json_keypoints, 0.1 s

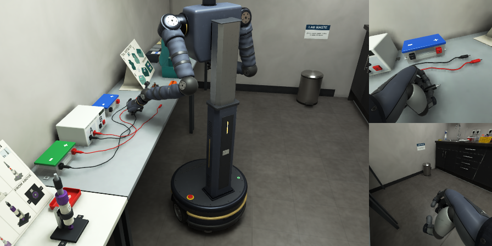R 436 -293 104, 61 -8 -79, -12 -99 1, 13, tips 17 27 106, 17 67 107, 6 43 74, -10 40 66, -22 39 59. L 241 391 16, 38 -27 -88, -57 -82 1, 0, tips 18 -35 106, 19 -56 107, 7 -45 64, -10 -41 57, -21 -41 52. Base. Camera -1361 915 885, 76 -41 -50, -48 -88 -2
{"right": {"points": [363.7, -282.6, 199.4, 438.5, -276.2, 104.3, 434.5, -308.9, 104.7], "thumb": [17.1, 27.3, 105.8], "index": [17.4, 66.9, 107.4], "middle": [6.4, 43.4, 74.3], "ring": [-9.9, 40.5, 65.9], "little": [-21.7, 39.4, 59.2]}, "left": {"points": [195.7, 423.6, 122.2, 235.5, 382.2, 16.3, 247.1, 399.0, 16.1], "thumb": [17.8, -35.2, 105.5], "index": [18.7, -56.5, 107.4], "middle": [6.7, -44.7, 63.7], "ring": [-10.1, -41.0, 57.4], "little": [-21.4, -40.9, 51.8]}, "base": [0.0, 0.0, 0.000]}

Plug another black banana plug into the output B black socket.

{"right": {"points": [363.6, -282.4, 199.5, 438.4, -276.0, 104.4, 434.5, -308.6, 104.8], "thumb": [17.6, 26.7, 105.9], "index": [17.2, 67.3, 107.3], "middle": [6.4, 43.5, 74.5], "ring": [-9.9, 40.6, 65.7], "little": [-21.5, 39.4, 59.3]}, "left": {"points": [168.0, 457.6, 138.3, 210.7, 419.8, 32.2, 220.4, 437.7, 31.7], "thumb": [18.8, -46.2, 99.4], "index": [20.7, -45.5, 100.4], "middle": [6.7, -45.6, 62.2], "ring": [-9.8, -41.7, 56.2], "little": [-21.0, -40.8, 51.7]}, "base": [0.0, 0.0, 0.001]}
